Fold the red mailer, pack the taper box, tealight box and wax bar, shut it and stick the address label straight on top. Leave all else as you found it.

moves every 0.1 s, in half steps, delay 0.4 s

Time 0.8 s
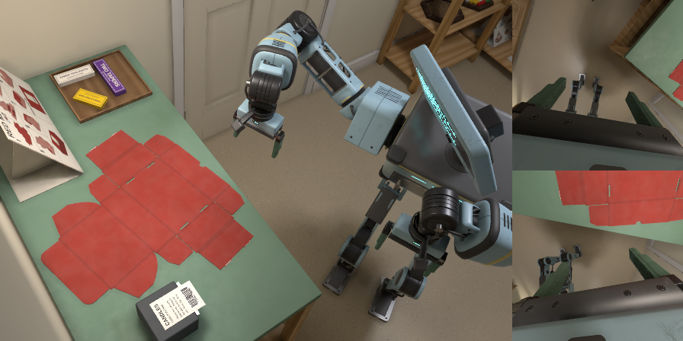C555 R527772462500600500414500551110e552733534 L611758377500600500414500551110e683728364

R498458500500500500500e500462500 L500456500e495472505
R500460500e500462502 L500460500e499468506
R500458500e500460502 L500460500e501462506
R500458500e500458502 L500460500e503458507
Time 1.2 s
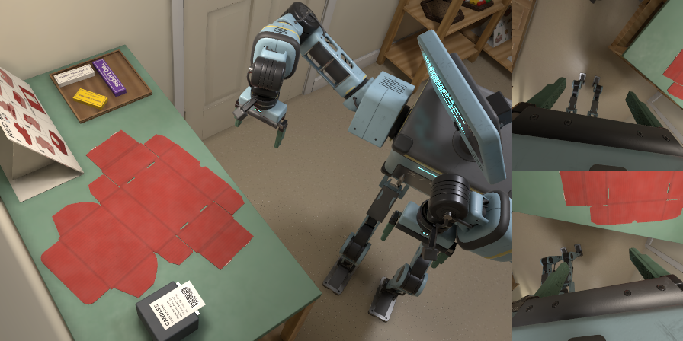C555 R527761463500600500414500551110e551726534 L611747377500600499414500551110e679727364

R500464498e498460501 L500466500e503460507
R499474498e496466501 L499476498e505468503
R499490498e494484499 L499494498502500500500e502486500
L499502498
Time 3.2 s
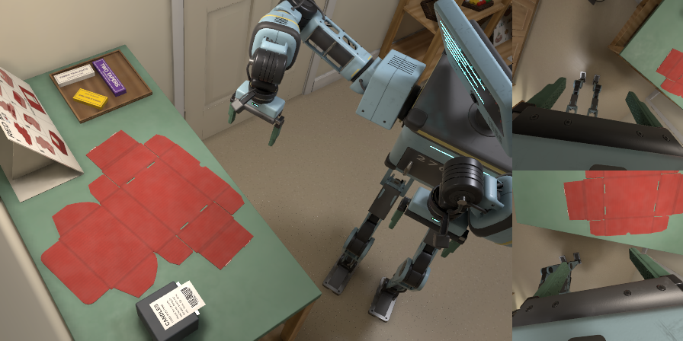C555 R521756457490599492413495549110e547717534 L611734376500600500414500551110e679713366

R487542443477486521500e488542499
R495540435475482521500e489538495
R505538427472476522500e489542495
R515532419470472522500
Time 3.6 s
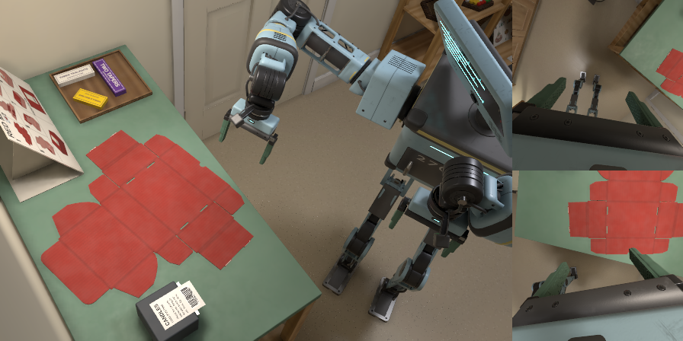C555 R517765449479596480411490544110e545722534 L611734376500600500414500551110e679713366

R531524413468470521500
R548518409464466522500
R567506407460460521500
R583494407458456521500
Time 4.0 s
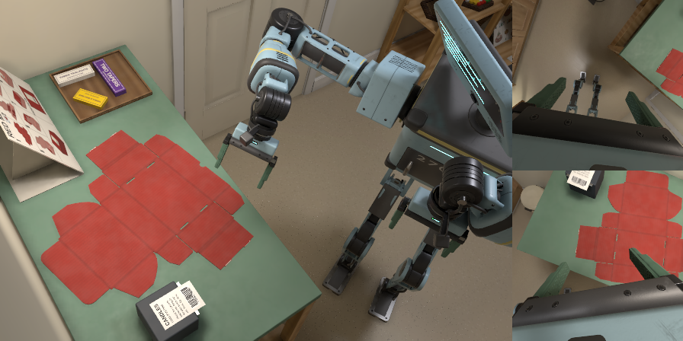C555 R516774434469586458407482533110e542732534 L611734376500600499414500551110e679713366

R595478409453452524500e492554482
R599458418450450527500e494536482
R595438428451450536500e493534478
R586424440449452543500e492528471
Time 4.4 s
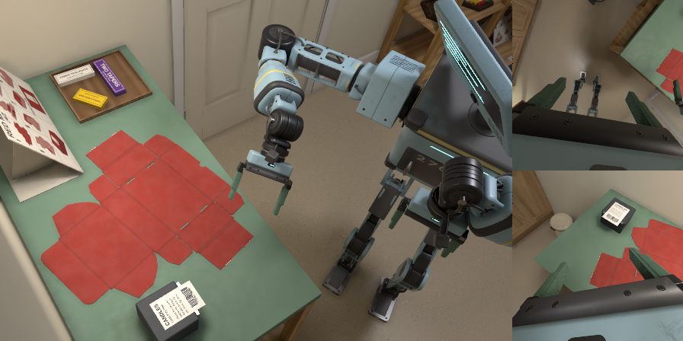C555 R528777414473565429404473512110e539744531 L611734376500600499414500551110e679713366

R577416452449454552500e492522471
R570416465449456560500e494522472
R571420476448458566500e493514470
R581434486451458569500
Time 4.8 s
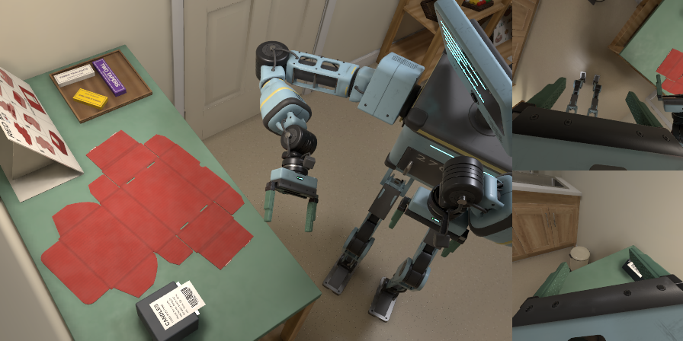C555 R549766397493529405413451491110e538754525 L611734377500600499414500551110e679713366

R589452496455456572500
R593468505456456574500
R593490514458456574500
R590512521460456573500
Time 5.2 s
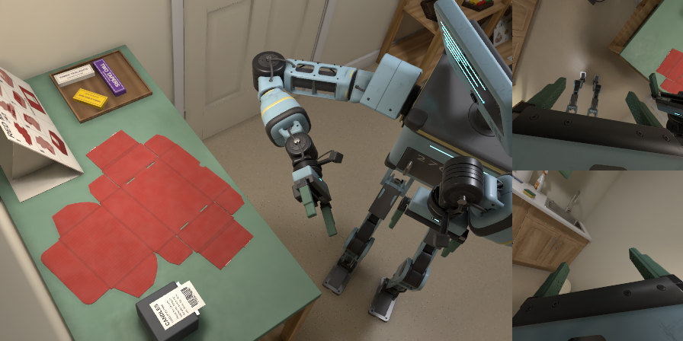C555 R568747390525492404455411495110e535759517 L611734376500600500414500551110e679713366

R584532526464456574500
R573550529468456575500
R556564532472456576500
R542576532477456573500
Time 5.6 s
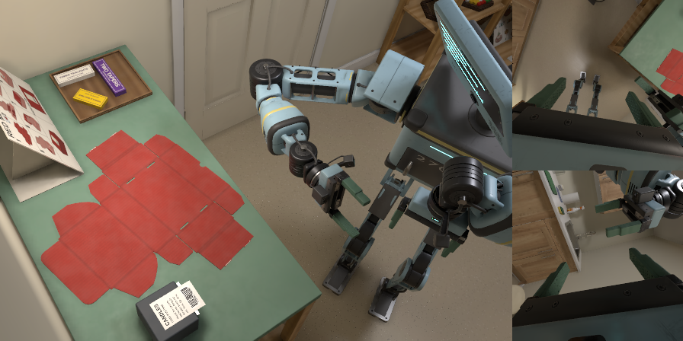C555 R587744392558487420502401517110e534758511 L611734377500600499414500551110e679713366

R524582530481456572500e494480464
R506586528485458573500e496478464
R488584524488460569500e498478467
R472582522490462568500e497474469
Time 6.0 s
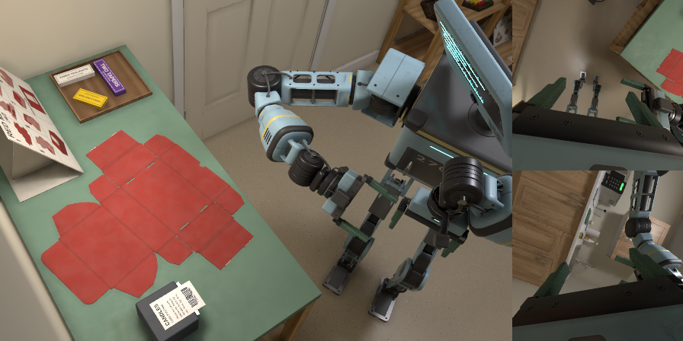C555 R601756398582512445543423547110e532757503 L611734376500600499414500551110e679713366

R458576521495464565500e497472470
R446566518498466561500e498474473
R439556515501470558500e500474475
R433546513502474554500e501476478
